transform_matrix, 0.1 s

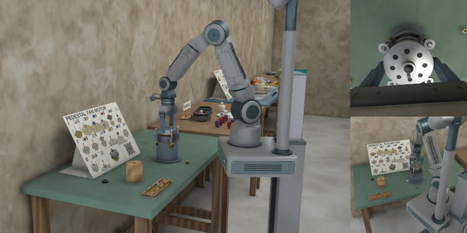R 425 -114 982, 1 -1 -100, -40 -92 0, 95. Base. Camera 417 1822 1450, -2 -98 -21, -100 1 1
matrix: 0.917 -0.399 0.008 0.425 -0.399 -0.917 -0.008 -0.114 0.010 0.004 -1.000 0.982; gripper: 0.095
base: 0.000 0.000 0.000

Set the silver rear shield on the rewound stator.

matrix: 0.917 -0.399 0.008 0.425 -0.399 -0.917 -0.008 -0.114 0.011 0.004 -1.000 0.975; gripper: 0.085
